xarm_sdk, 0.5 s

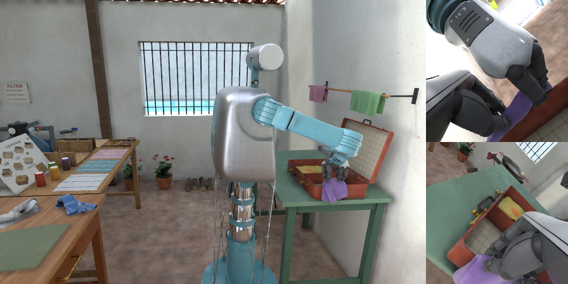R 448 -13 123, 0 0 -100, 1 100 0, 4, tips 15 32 125, 22 50 125, 5 52 126. L 523 -14 123, 0 0 -100, 0 100 0, 1, tips 16 -33 125, 22 -50 126, 4 -48 126. Base. Camera -269 -1193 682, 9 96 -27, 100 -9 0
right.set_servo_cartesian([448.4, -13.3, 123.1, -179.9, -0.1, 179.5])
right.set_gripper_position(31)
right.move_thumb(15.3, 32.1, 124.9)
right.move_index(21.9, 49.7, 125.5)
right.move_middle(4.6, 51.6, 125.7)
left.set_servo_cartesian([523.1, -13.8, 123.0, -179.8, 0.2, 179.9])
left.set_gripper_position(8)
left.move_thumb(16.0, -33.1, 125.4)
left.move_index(21.9, -49.8, 125.5)
left.move_middle(4.2, -48.1, 125.8)
base.move(0.0, 0.0, 0.0)

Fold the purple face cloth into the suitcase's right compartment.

right.set_servo_cartesian([448.4, 30.2, 108.9, -180.0, 0.0, 179.6])
right.set_gripper_position(0)
right.move_thumb(18.1, 64.0, 111.9)
right.move_index(18.3, 29.3, 115.5)
right.move_middle(4.6, 41.0, 119.7)
left.set_servo_cartesian([522.9, 29.7, 109.5, -179.8, 0.1, 179.9])
left.set_gripper_position(0)
left.move_thumb(18.6, -64.5, 111.8)
left.move_index(18.3, -29.0, 115.2)
left.move_middle(5.0, -38.3, 120.4)
